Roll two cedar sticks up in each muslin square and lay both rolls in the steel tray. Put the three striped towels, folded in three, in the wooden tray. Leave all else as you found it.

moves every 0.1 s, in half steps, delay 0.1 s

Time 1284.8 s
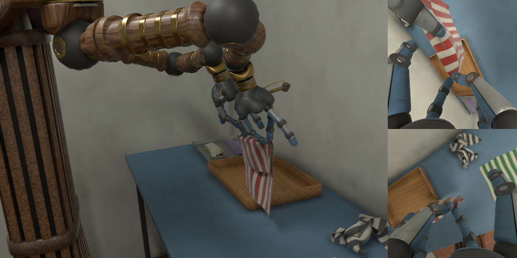C515 R550595563532594509421532448000t500492680i616500677m500511679r384500677e516501457 L534595616532594509420532449000t500510680i615500677m500490679r384500677e468544703

R507496572 L509496570e460492544
R505498571 L507498572
R506500569 L505500571
R506500569 L506502569
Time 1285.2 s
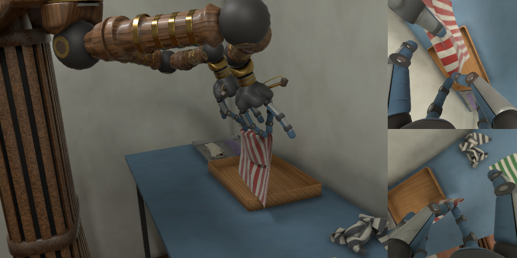C515 R551595578532594509421532448000t500492680i616500677m500511679r384500677e523504472 L536595630533594509421533448000t500510680i615500677m500490679r384500677e458543713

R506500569 L506502567e461492534
R506502567 L508502568
R506504567 L507500570
R508504568e517510572 L508502568
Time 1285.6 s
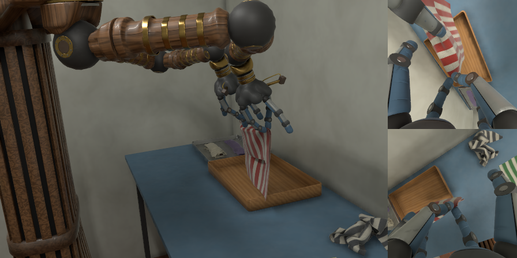C515 R554596593532594509421532448000t500492680i616500677m500511679r384500677e528506487 L538596646533594509421533448000t500510680i615500677m500490679r384500677e449542720

R508504566 L508504568
R508506566 L508506568e465512518
R509508564 L509508564e468522515
R508504551 L508506549
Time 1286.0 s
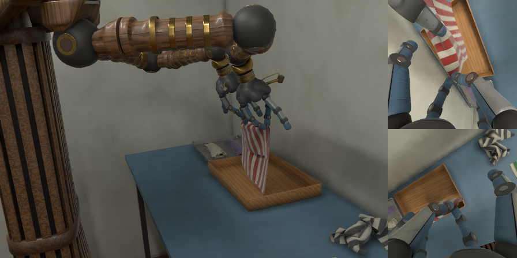C515 R556598609532594509421532448000t500492680i616500677m500511679r384500677e531509502 L541597662533594509421533448000t500510680i615500677m500490679r384500677e440544725

R504502534 L506502534
R501500515 L501500515
R500498500
R497498495502500499500
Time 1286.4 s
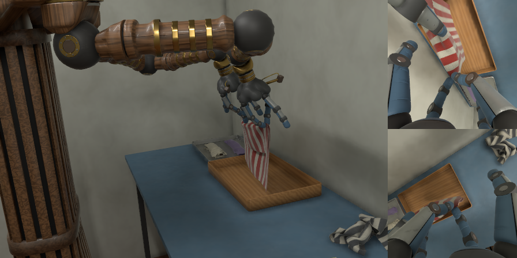C515 R557598616532594509421532448000t500492680i616500677m500511679r384500677e531510507 L542598669533594509421533448000t500510680i615500677m500490679r384500677e437544726

hold
hold
hold
R500498498 L499498498
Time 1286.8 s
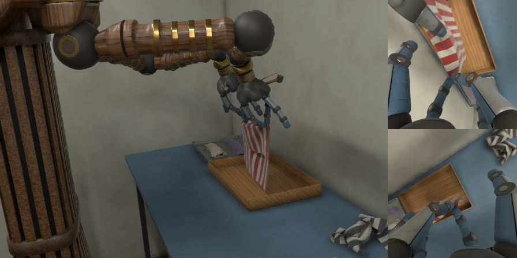C515 R557598616533594509421533448000t500492680i616500677m500511679r384500677e531510507 L542598668533594509421533448000t500510680i615500677m500490679r384500677e437544726

R499498494 L499498496
R499498494
hold
hold
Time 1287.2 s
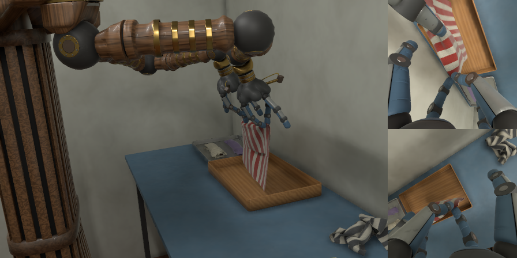C515 R557598616533594509421533448000t500492680i616500677m500511679r384500677e531510506 L542598668533594509421533448000t500510680i615500677m500490679r384500677e438544726

hold
hold
hold
hold
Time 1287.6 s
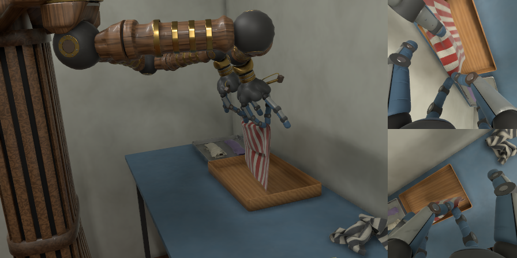C515 R557598616533594509421533448000t500492680i616500677m500511679r384500677e531510507 L542598668533594509421533448000t500510680i615500677m500490679r384500677e438545726

hold
hold
hold
hold
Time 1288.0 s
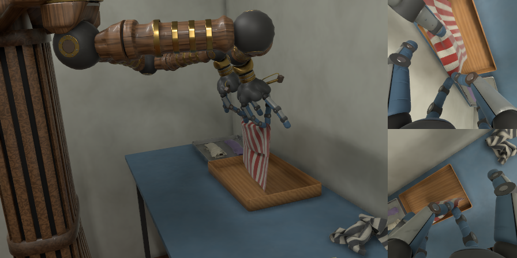C515 R557598616533594509421533448000t500492680i616500677m500511679r384500677e531510506 L542598668533594509421533448000t500510680i615500677m500490679r384500677e438545726

hold
hold
hold
hold
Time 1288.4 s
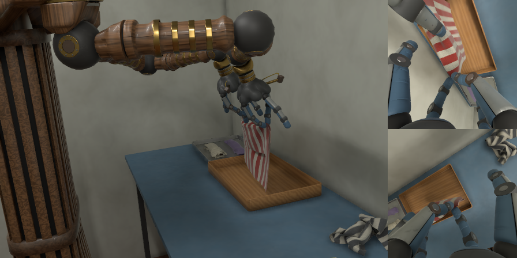C515 R557598616533594509421533448000t500492680i616500677m500511679r384500677e531510507 L542598668533594509421533448000t500510680i615500677m500490679r384500677e438545726

hold
hold
hold
hold
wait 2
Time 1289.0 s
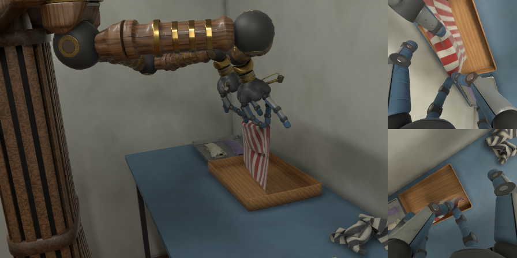C515 R557598616533594509421533448000t500492680i616500677m500511679r384500677e531510507 L542598668533594509421533448000t500510680i615500677m500490679r384500677e438544726

hold
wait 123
R499502498 L501504496
R503508497e501500506 L503512497
R505514497e500506508 L505520497
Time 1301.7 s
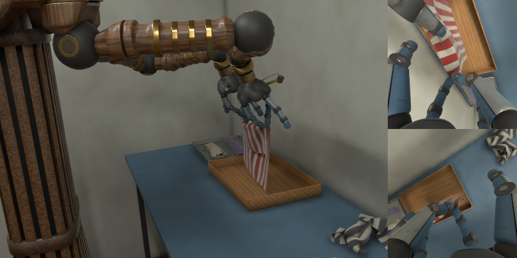C515 R558600615533594509421533448000t500492680i616500677m500511679r384500677e531510507 L542600668533594509421533448000t500510680i615500677m500490679r384500677e438545725

R507516498 L507524498
R507520498 L509528498
R509520498 L509528498
R509520498 L511526499
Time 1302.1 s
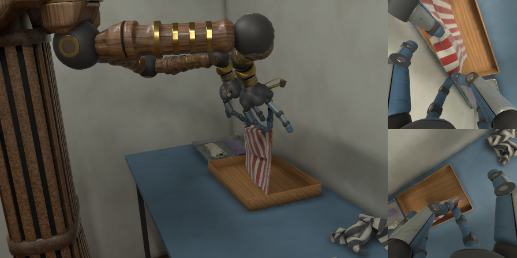C515 R560604616533594509421533448000t500492680i616500677m500511679r384500677e531513507 L545606668533594509421533448000t500510680i615500677m500490679r384500677e438549724

R511518499 L513524499e510506492
R516518502 L516522500
R520518503 L518520502
R520520503 L520520503
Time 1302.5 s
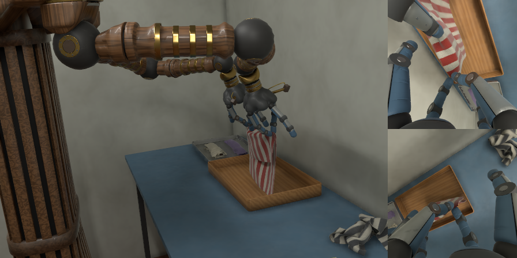C515 R564609617533594509421533448000t500492680i616500677m500511679r384500677e531516509 L549612669533594509421533448000t500510680i615500677m500490679r384500677e440550722

R522518501 L522518503
R524516502 L522516503
R524514504 L524514504
R524514504 L526512504500500498500
